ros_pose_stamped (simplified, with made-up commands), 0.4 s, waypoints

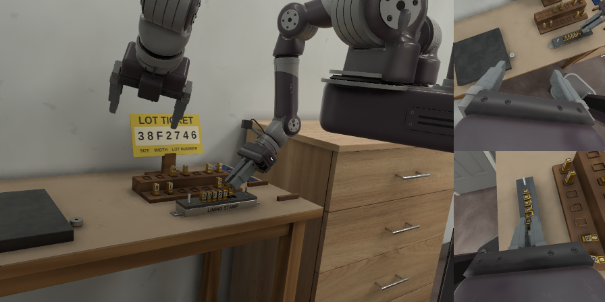R 415 -77 847, 30 66 -69, 91 -41 0, 12. L 394 297 1056, 53 -43 -73, -76 -63 -19, 94. Base. Camera -81 825 1147, 49 -85 -21, -85 -52 10
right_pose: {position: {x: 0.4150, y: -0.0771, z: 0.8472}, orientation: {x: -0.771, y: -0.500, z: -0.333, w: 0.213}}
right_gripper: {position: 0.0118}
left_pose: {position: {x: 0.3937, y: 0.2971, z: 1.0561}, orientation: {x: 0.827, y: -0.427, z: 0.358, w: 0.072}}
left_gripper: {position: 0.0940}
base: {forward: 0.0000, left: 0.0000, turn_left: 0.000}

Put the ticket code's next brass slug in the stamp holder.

right_pose: {position: {x: 0.4149, y: -0.0776, z: 0.8455}, orientation: {x: -0.770, y: -0.500, z: -0.333, w: 0.214}}
right_gripper: {position: 0.0000}
left_pose: {position: {x: 0.3932, y: 0.2974, z: 1.0561}, orientation: {x: 0.827, y: -0.427, z: 0.358, w: 0.072}}
